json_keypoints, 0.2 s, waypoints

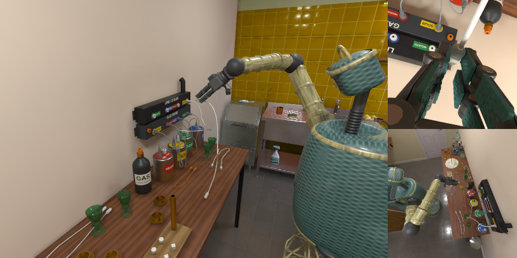R 705 -78 576, 73 3 -68, -5 100 0, 15. Base. Camera 257 916 804, 42 -84 -35, -89 -45 1
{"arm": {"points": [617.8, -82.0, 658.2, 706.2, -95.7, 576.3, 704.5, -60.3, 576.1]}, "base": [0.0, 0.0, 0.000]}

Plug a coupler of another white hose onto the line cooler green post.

{"arm": {"points": [677.9, -90.5, 642.1, 766.7, -97.3, 561.0, 765.9, -77.3, 560.9]}, "base": [-0.1, 0.0, 0.000]}
